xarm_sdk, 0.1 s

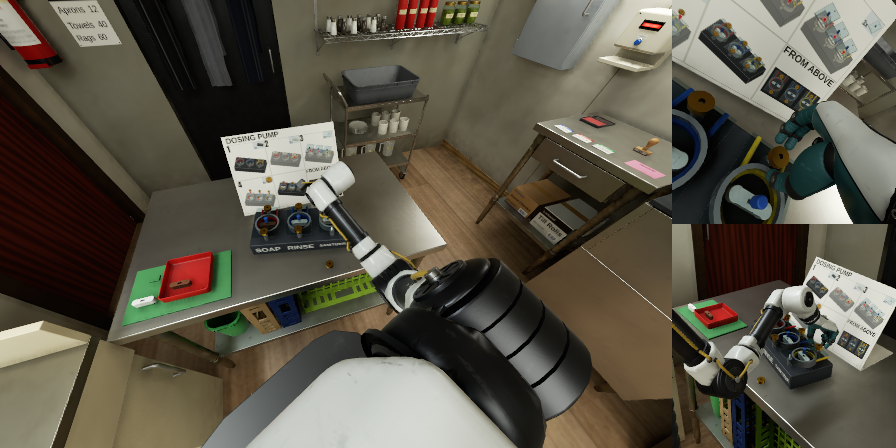R 513 -411 105, 1 0 -100, 85 -52 1, 32, tips 15 23 125, 23 70 125, 6 70 125, -10 40 66, -21 39 59. Base. Head -40 50. Camera 51 -54 682, 49 -41 -77, -64 -77 0
arm.set_servo_cartesian([513.4, -410.8, 104.6, 179.6, 0.0, 58.7])
arm.set_gripper_position(286)
arm.move_thumb(15.2, 23.0, 124.5)
arm.move_index(23.4, 70.2, 125.0)
arm.move_middle(6.0, 70.5, 125.2)
arm.move_ring(-9.9, 39.9, 65.7)
arm.move_little(-21.0, 39.2, 59.4)
base.move(0.0, 0.0, 0.0)
head.move(-40.0, 49.9)

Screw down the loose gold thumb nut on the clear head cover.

arm.set_servo_cartesian([513.4, -410.8, 104.4, 179.6, 0.0, 58.7])
arm.set_gripper_position(250)
arm.move_thumb(15.2, 27.0, 124.5)
arm.move_index(23.4, 65.2, 124.9)
arm.move_middle(6.0, 65.0, 125.2)
arm.move_ring(-9.9, 39.8, 65.7)
arm.move_little(-20.6, 39.1, 59.4)
